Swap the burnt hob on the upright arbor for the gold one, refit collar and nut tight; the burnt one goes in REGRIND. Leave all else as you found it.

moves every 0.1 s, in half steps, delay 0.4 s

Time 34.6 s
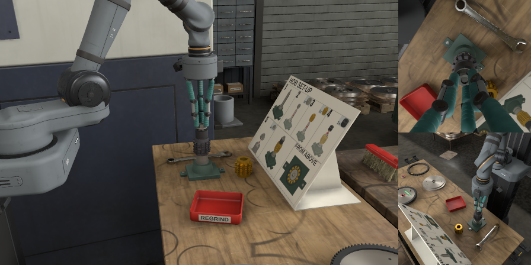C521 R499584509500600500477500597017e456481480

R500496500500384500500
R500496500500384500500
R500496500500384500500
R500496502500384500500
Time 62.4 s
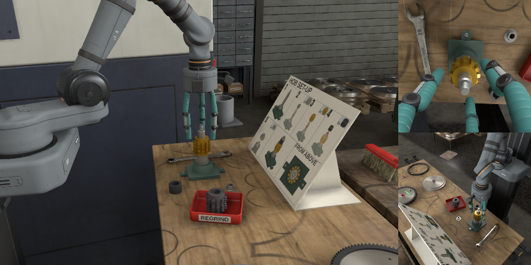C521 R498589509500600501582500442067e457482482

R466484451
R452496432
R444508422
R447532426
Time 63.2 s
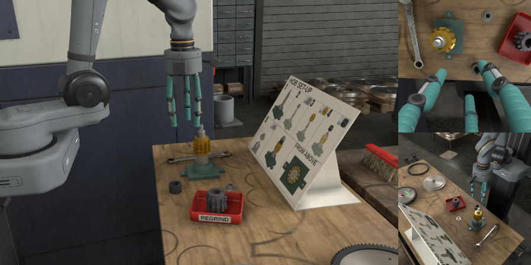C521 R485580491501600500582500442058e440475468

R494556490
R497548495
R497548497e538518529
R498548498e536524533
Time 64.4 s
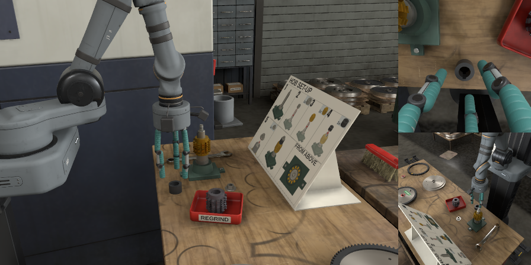C521 R479611482500600500582500442058e459482476

R500552502500494500500e543536520
R500542500500494500500e529534515
R498522500
hold
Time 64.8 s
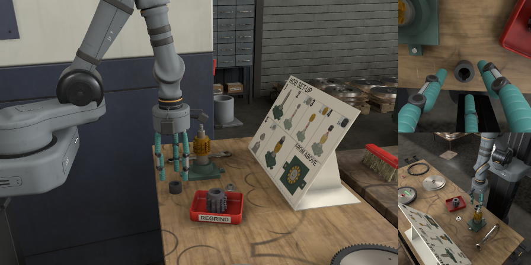C521 R479616482500600500583500444053e464485478

hold
R500500500500500500471
hold
hold
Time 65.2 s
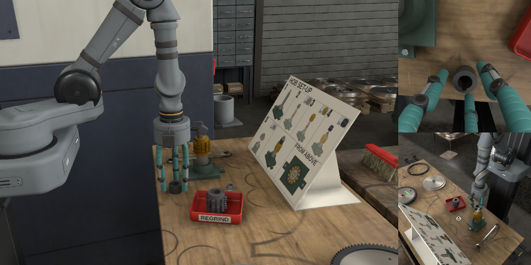C521 R479622482500600500584500446053e469490479

hold
hold
hold
hold
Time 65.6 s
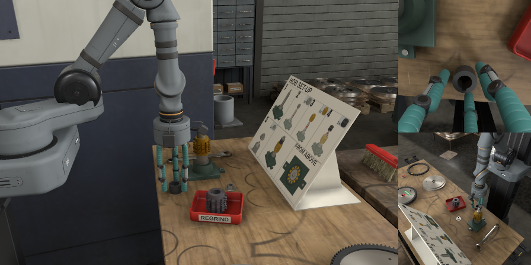C521 R479622482500600500584500446042e469490479

hold
hold
hold
R500476500
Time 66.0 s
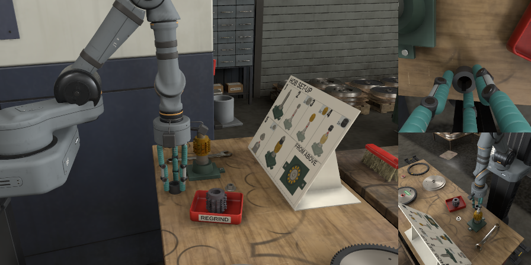C521 R479622482500600500584500446036e469490479

R500450500e442464493
R500424500e414454491
R502408502e401454492
R506398508
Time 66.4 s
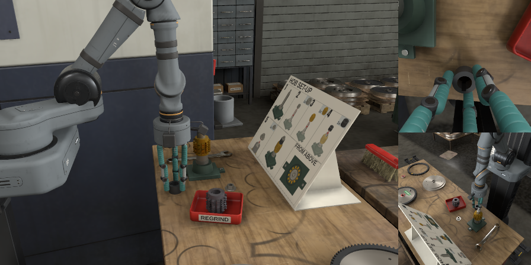C521 R479620482500600500584500446036e467488479

R511398515
R520402527
R528410537
R539432552
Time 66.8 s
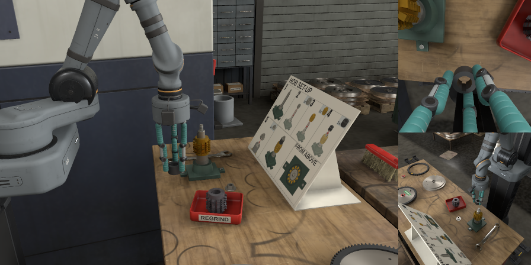C521 R479601483500600500584500446036e446479477

R549456564
R557478574
R556494576
R545500564
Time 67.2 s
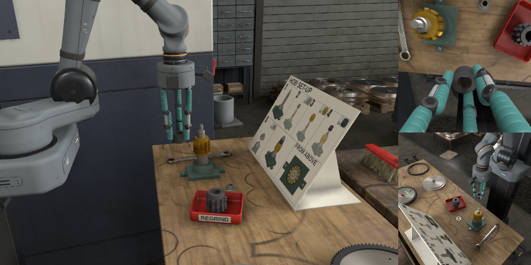C521 R485581491500600500584500446036e438476477

R533500546
R519498525
hold
hold
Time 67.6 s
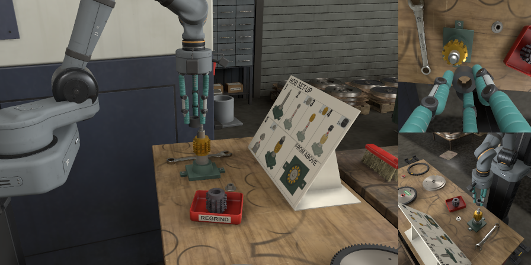C521 R496579506498600499584501446036e448480485

R500500498500500498500
hold
hold
R500518500
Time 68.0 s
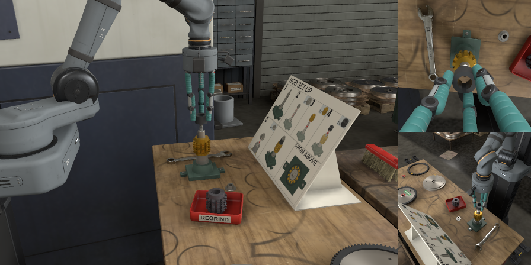C521 R498579510500600500584500446036e450481486

R500536500
R500538500
R500528500500502500500
R498522500
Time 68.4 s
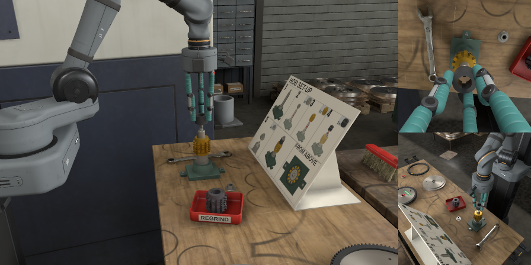C521 R499580510500600500585500447036e450482487

R498520500
R500518500
R500516500
R500510500
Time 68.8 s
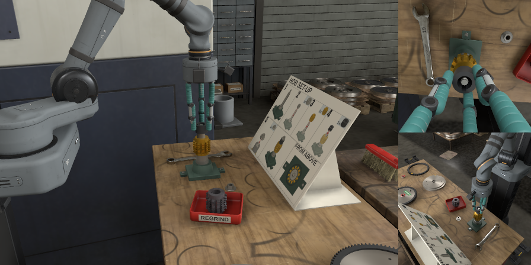C521 R498587509500600500584500446036e453484488

hold
R500502500
hold
R500502500500500500514
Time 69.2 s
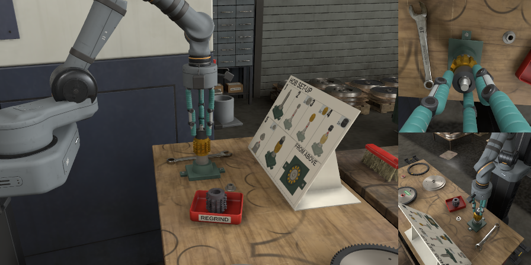C521 R498591510500600500584500446036e454484489

hold
hold
hold
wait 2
R500496500
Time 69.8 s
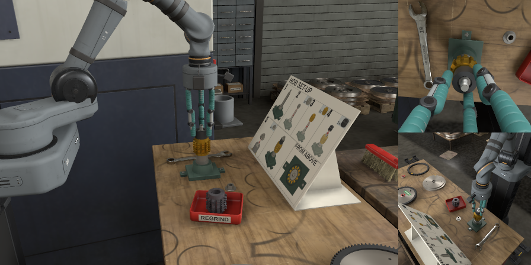C521 R498591510500600500584500446046e454485489

R500480500500498500500
R500460500500492500500
R500448498500470500500
R503446497500446500500
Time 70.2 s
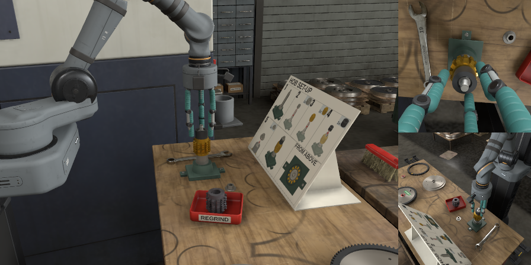C521 R498591510500600500584500446050e454484489

R512458484500436500500
R525472473500434502500
R539486454500434502500
R551498438500434502500
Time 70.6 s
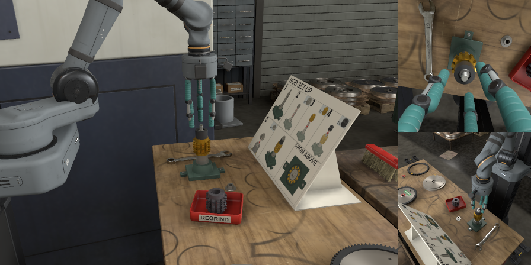C521 R499580509500600500594500466050e450481486

R554512434500434500500
R553528438500434500500
R543552448500434500500
R536572457500434500500
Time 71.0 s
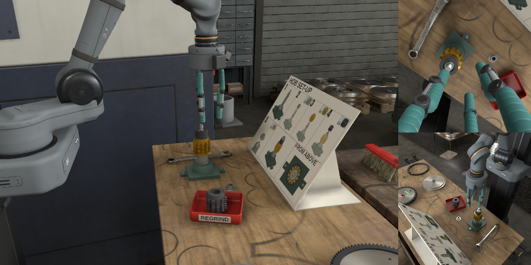C521 R506576500500600500599500516050e456481479

R526584469500436498500
R517590479500436498500
R509590488500434498500
R505586495502434498500
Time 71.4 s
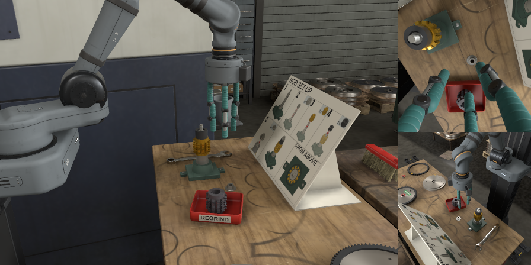C521 R516587488499600500579501562050e467485473

R503568497500444498500
R500548498500456498500
R498526502500476500500
R500508502500492500500
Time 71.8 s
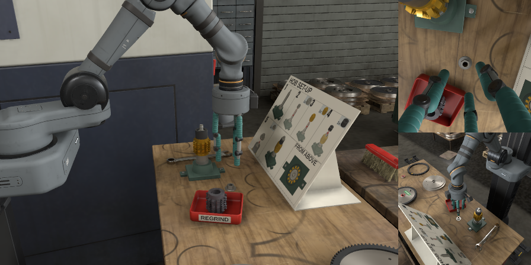C521 R519607485499600500540500592050e478493473

hold
hold
R500520500500498500485
R500540502500494500500
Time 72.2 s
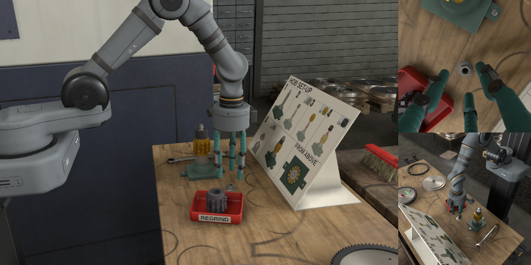C521 R519613484500600500520500598050e482496473

R502544502500494500500
R500536500500494498500
R500520500
hold
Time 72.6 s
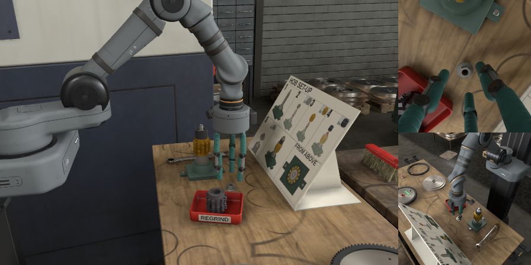C521 R519618484500600500518500598046e484498474

hold
R500500500500500500472
hold
hold
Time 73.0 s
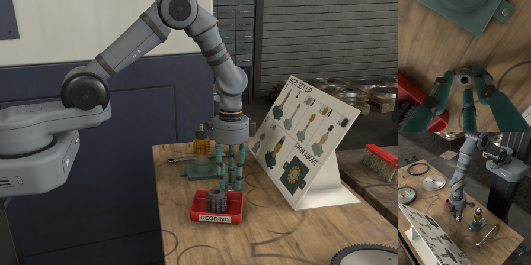C521 R519623485500600500515500599035e486501475

hold
hold
hold
hold
hold
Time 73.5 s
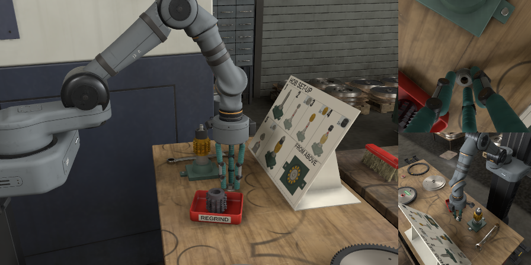C521 R519623485500600500515500599021e486501475

hold
hold
R500476500
R500452500500496500500
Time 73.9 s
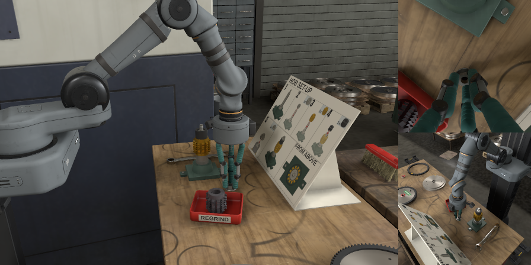C521 R519623485500600500515500599017e486501475

R498436500500472502500
R498430500500444502500
R498428502500420502500
R497426503500406502500
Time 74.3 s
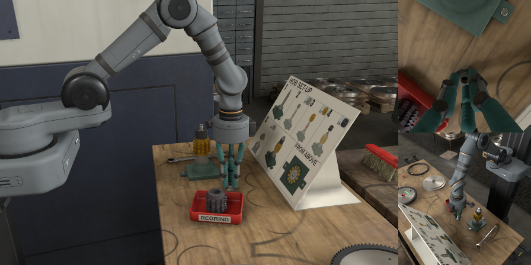C521 R519619485501600500515500599017e483498474

R495426505500402502500
R494428509500400502500
R491432512500400502500
R486432517500398502500
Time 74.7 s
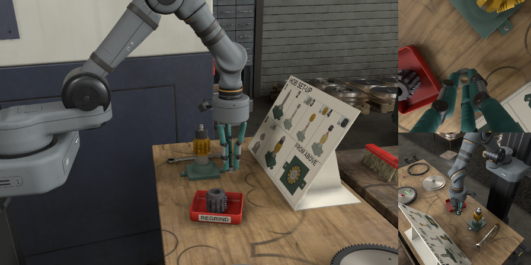C521 R519604485500600500468500595017e476490470

R480436524500400500500
R474442531500400500500
R468454540500400502500
R460468548500400502500
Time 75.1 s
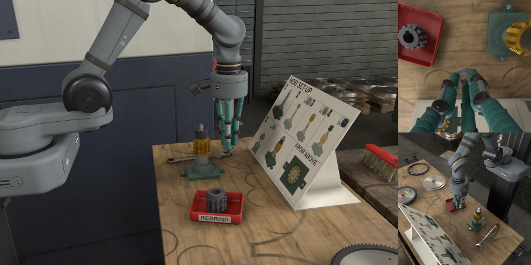C521 R517588487500600500412500547017e469484467

R457484556500400502500
R454496557500400500500
R455506553500400500500
R461512545500406500500
